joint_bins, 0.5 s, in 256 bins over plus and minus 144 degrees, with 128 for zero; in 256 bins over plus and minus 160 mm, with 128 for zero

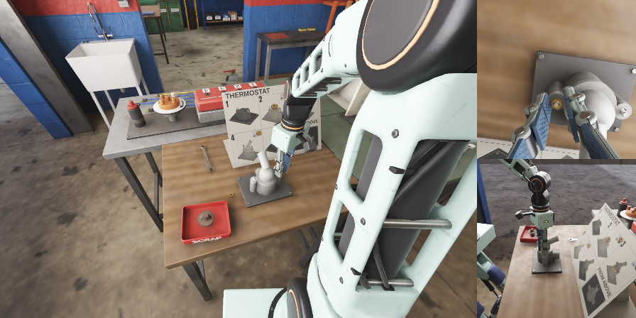R joints 3 13 0 115 0 52 138, 439 -23 970, 0 0 -100, -63 77 0, 21. Torso joints 320. Base. Camera 2 133 1459, 71 -1 -71, -2 -100 0

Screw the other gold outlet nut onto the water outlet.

124 120 134 139 128 125 109 41 128 128 128 128
